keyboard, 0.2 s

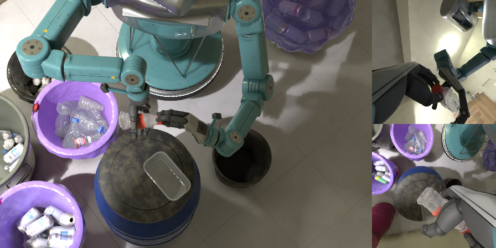R -67 1562 488, -2 48 -88, 26 85 46, 60, tips 15 10 124, 21 84 125, 4 85 126. L 4 1521 519, -97 20 15, 19 98 -5, 22, tips 15 -28 125, 24 -65 125, 6 -65 125. Camera 2366, 5 95 32, 100 -5 0

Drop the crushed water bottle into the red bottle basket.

L> f1 i10 q3 x15
